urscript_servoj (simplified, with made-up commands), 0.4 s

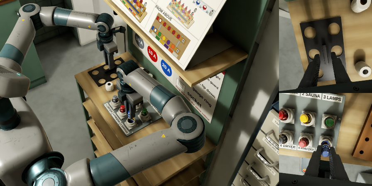R joints 102 20 -94 114 -80 85 -84, 492 -15 96, 0 0 -100, -5 -100 0, 20. L joints 93 53 -92 104 -88 90 -133, 598 324 55, 1 0 -100, -6 -100 0, 30. Torso joints 640. Base. Camera 54 -696 1202, 37 52 -77, 81 -59 -1
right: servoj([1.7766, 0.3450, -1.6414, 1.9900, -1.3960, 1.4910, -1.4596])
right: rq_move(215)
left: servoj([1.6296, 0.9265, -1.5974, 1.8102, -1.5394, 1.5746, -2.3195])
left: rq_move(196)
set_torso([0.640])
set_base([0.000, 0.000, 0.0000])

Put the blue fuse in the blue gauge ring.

right: servoj([1.7603, 0.3437, -1.6525, 1.9909, -1.4167, 1.4818, -1.4580])
right: rq_move(254)
set_base([0.000, 0.000, 0.0005])
